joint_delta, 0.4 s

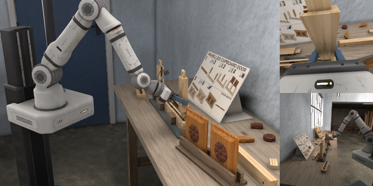R joints -20 35 117 -47 -38 23, 621 311 157, 55 68 -50, 78 -63 0, 50. Torso joints 499. Base. Camera 1434 -1016 739, -59 74 -33, 79 62 -2

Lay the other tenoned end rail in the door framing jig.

R503528494511478480490 B500500500
